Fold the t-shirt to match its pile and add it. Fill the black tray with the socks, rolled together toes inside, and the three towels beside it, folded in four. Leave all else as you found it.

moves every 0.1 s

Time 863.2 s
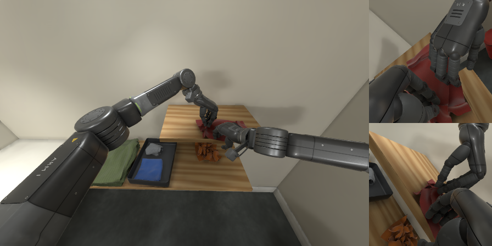C535 R537593345495593537456465583036t515521624i521572625m504572625r488573621l473574609e622551275 L525582363502600500400502498000t515459624i522447626m504450626r487453621l472451610e445551314 E500535

L497495500t501492498
L497496500m500503499
L497496500
Ri500497500 L497496501t500494498
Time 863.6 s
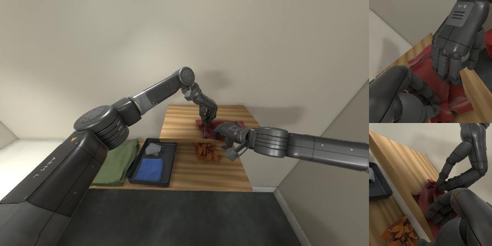C535 R537593345495593537456465583036t515521624i521572625m504572625r488573621l473574609e622551275 L524581364502600500400502498000t515459625i521447626m504450626r487453621l472451610e445550314 E500535

L497496500
L497496500
Ri500497500 L497495500
L497496501
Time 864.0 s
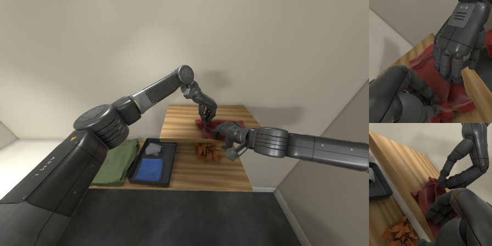C535 R537593345495593537456465583036t515521624i521572625m504572625r488573621l473574609e622551275 L524580364502600500400502498000t515459625i521447626m504450626r487453621l472451610e445550314 E500535

Ri500497500 L498497500
Ri500497501
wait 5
L498499500
Ri501498499
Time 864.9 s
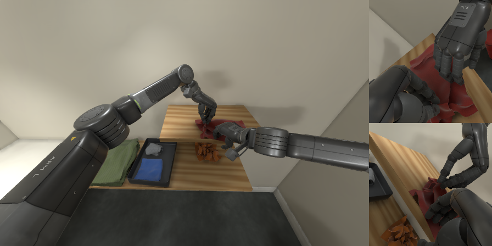C535 R537593345494593537456465583036t515521624i521572626m504572625r488573621l473574609e622551275 L523579365502600500400502498000t515459625i521447626m504451626r487453621l472451610e445549314 E500535

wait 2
L499499499
Ri500498500
R500500498i500499500r500496500l500496500 Lt501489496i499509497m500503498
R501494496t501505500i500497500m500499500r500494500l500495500 Lt501483493i499513495m500505497
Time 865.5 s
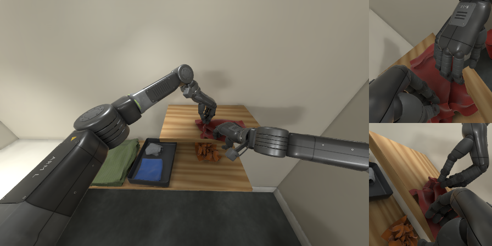C535 R537593345495593536456465583036t515521624i521572625m504572625r488571621l473573609e622551275 L523579365502600500400502498000t516459624i521447626m504451625r487453621l472451610e445549314 E500535

R505486496498498499500t501511498i499494499m500497499 L498499498t502481492i499514495
R509479498498495499500t501518496i499491498m500495499 L497499497
R516477502497492500500t501516496i499491498m500495499r500498500l500497500 L496499495
R523480506495489500500t499494502i500502501m500502501r500501500l500501500 L496500494t501481492m501506497
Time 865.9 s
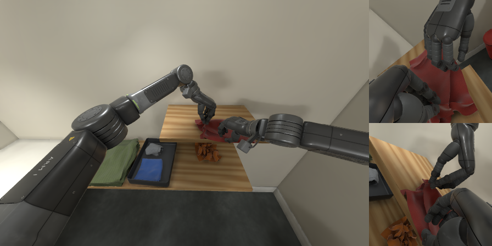C535 R541587344493594533451468581014t516537621i520563624m504568624r488567621l472569609e625548270 L523579364502600500400502498000t516458624i523448626m503451625r487453621l472451610e444549314 E500535

R527482511494487500500t499487504m500502502r500503500l500503500 L496500494
R525484515494486501500t499487503m500502501e504493490 L496501494
R519487517495485500500 L496501494
R512488518496485499500 L496502493
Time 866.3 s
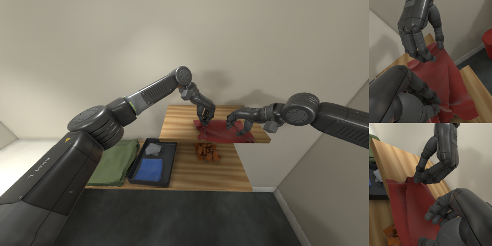C535 R551581351487597523435474572029t515525624i521568625m504570625r488570621l472572609e627546266 L521580362502600500400502498000t516458624i523448626m504451625r487453621l472451610e441550314 E500535

R506490519496484498500 L497502492
R503490521495483497500 L497502490
R502492523495483497500 L498502489
R502492524496483497500 L498503489e493500500
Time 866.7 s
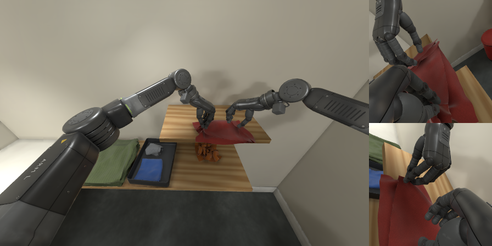C535 R554578360486598513420481557029t515525624i521569625m504570625r488570621l472572609e622545275 L521582359502600500400502498000t516458624i523448626m504451625r487453621l472451610e437552314 E500535

R501494525496483497500 L499504490
R500495525496483497500e471497535 L499504491
R495498524497483497500e466495536 L500504493
R488499524498483496500e461497536 L501506494
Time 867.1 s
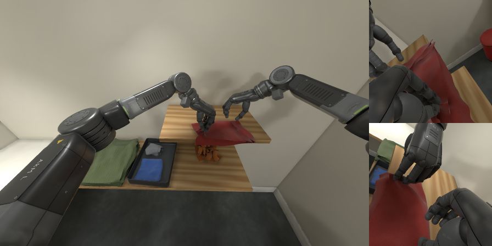C535 R553576370488599505408487537029t515525624i521569625m504570625r488570621l472572609e611544288 L521584356502600500400502498000t516458624i523448626m504451625r487453621l472451610e435552313 E500535

R480500522499483495500 L503508495
R474500520499484495500 L505509496
R473500516499486495500 L506509497
R475501512500489496500 L507507497
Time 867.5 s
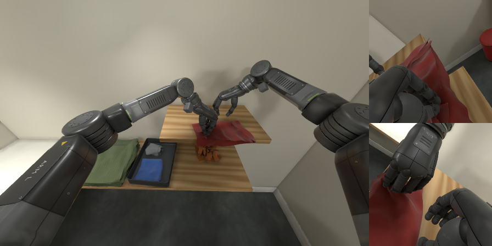C535 R544577377493600501402493516029t515525624i521569625m504570625r488570621l472572609e593543302 L524588354502600500400502498000t516458624i523448626m504451625r487453621l472451610e436554313 E500535

R481501507500492497500 L506505498
R486500503500495497500 L505503498
R490499501500497498500 L503501498
hold
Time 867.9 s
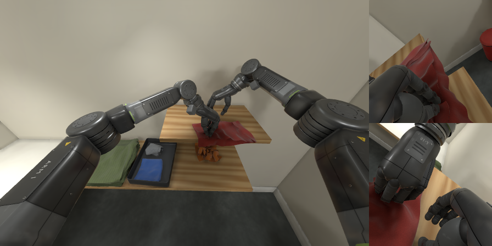C535 R540578379496600500401496510029t515525624i521569625m504570625r488570621l472572609e583543306 L526589354502600500400502498000t516458624i523448626m504451625r487453621l472451610e438555314 E500535

hold
L499500499
hold
hold
hold
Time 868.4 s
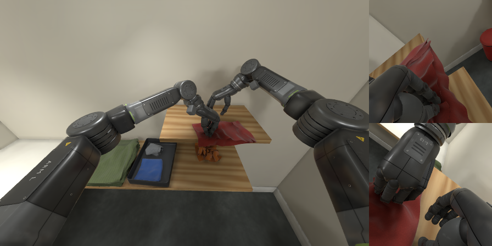C535 R539578379496600500401496510029t515525624i521569625m504570625r488570621l472572609e582543307 L526589354502600500400502498000t516458624i523448626m504451625r487453621l472451610e438555314 E500535

R493499498500499500500t500502500i500499500r500499500l500499500 L499498498502500500500
R487499497501497500500t501507499i500497499m500498499 L499498497504500500500
R480500495501496500500t500502500i500499500m500499500 L499498497507500500500
R477501494500496501500t500499500i500501500 L498498497509499500500
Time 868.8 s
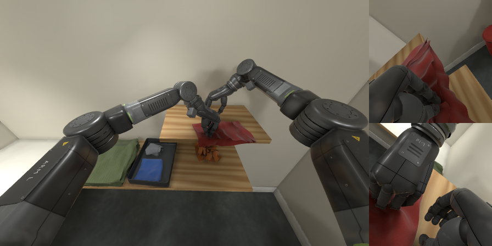C535 R534578379496600501400496506024t515528624i521567625m504568625r488569621l472571609e580543307 L526589354502600507400502498000t516458624i523448626m504451625r487453621l472451610e436555313 E500535

R475503493500495501500 L498498497510499500500
R475504493500495501500e489500504 L498498497510499501500
R476506492500496500500 L499498497508500501500
R478507492500496500500 L500497497507500500500
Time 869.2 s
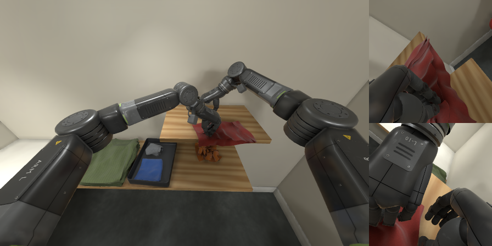C535 R526580377495600500400495500028t515526624i521568625m504569625r488569621l472571609e577544308 L526589354501598518400501497000t516458624i523448626m504451625r487453621l472451610e433553313 E500535

R478510491500496500500 L500498497506500500500
R480512492500497500500 L499498497506500500500
R485514493500498500500 L499499497504500500500
R491513495
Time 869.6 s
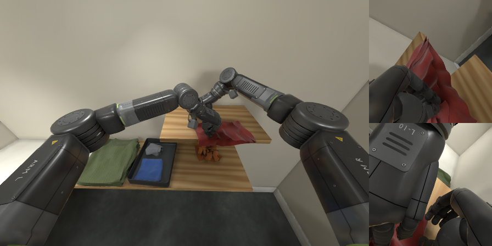C535 R518585374495600500400495495028t515526624i521568625m504569625r488569621l472571609e576546309 L526588354501597525400502497000t516458624i523448626m504451625r487453621l472451610e431552313 E500535

R495511496 L499499499501500500500
R498509497 Le500497500
hold
R499501498
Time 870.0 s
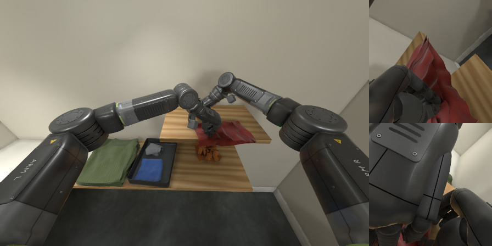C535 R517589374495600500400495496028t515526624i521568625m504569625r488569621l472571609e577548309 L526588354501597526400502497000t516458624i523448626m504451625r487453621l472451610e430551313 E500535

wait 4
L500499498
hold
hold
hold
R501500497
